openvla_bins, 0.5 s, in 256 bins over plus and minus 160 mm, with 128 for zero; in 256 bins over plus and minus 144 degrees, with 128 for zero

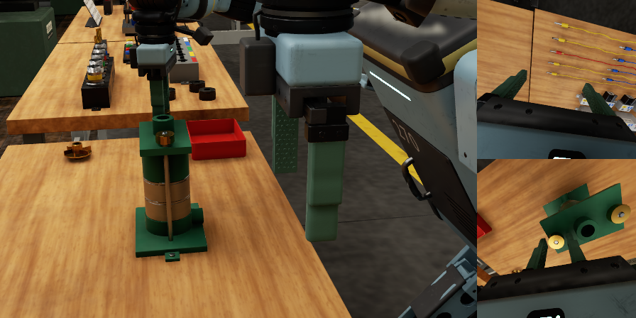R -136 -86 1054, 2 93 36, -6 36 -93, 37. L 48 21 459, 1 93 37, 13 36 -92, 110. Base. Camera 516, -1 -93 -37

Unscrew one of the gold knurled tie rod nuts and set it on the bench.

128 128 128 129 181 149 87 128 128 128 128 128 128 255 128 128 128
